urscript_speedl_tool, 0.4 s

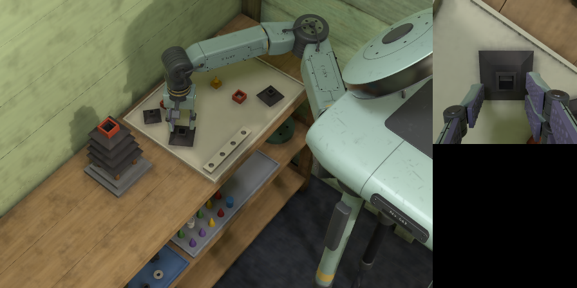R -110 1422 1101, 0 100 0, -99 0 11, 44. Base. Camera 2247, -1 81 58, 100 1 0

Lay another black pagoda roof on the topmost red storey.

speedl(in_tool([0.003, 0.002, 0.023, 0.00, 0.00, 0.00]), a=5)
rq_move(161)
set_base([0.000, 0.000, 0.000])
